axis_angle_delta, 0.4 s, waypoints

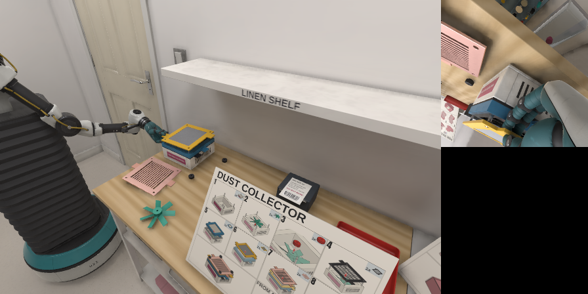R 507 -483 101, 15 -93 32, 17 -30 -94, 1, tips 15 39 123, 23 54 124, 6 55 125, -10 41 56, -22 41 52. Base. Camera 67 -1345 647, 57 61 -55, 72 -69 -1

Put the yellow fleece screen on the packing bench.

position: 0.0 0.0 2.3; rotation: -0.81 -0.57 0.15 0.5; gripper: 0.0; thumb: 0.2 1.9 -0.7; index: -0.1 -0.8 -0.3; middle: -0.1 -1.0 -0.4; ring: 0.0 0.2 -0.1; little: 0.0 0.0 0.0
base: 0.0 0.0 0.0
